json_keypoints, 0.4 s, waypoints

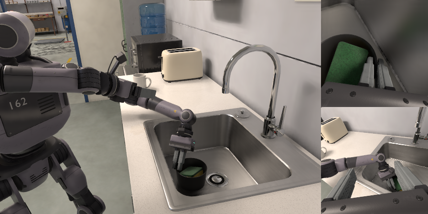R 513 188 1144, 15 90 -41, 98 -18 -2, 86. L 590 275 799, 10 -64 -76, -99 -13 -3, 10. Camera 1002 -413 1426, -52 75 -41, 83 55 -5
{"right": {"points": [494.4, 80.3, 1193.2, 460.8, 197.2, 1144.3, 564.8, 178.7, 1142.7]}, "left": {"points": [577.5, 352.4, 890.4, 574.8, 273.4, 798.8, 604.8, 277.3, 799.6]}}

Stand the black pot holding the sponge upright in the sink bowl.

{"right": {"points": [494.2, 80.2, 1193.5, 460.7, 197.2, 1144.7, 564.6, 178.7, 1143.1]}, "left": {"points": [576.4, 352.8, 891.9, 565.5, 273.0, 800.1, 610.2, 278.8, 800.8]}}
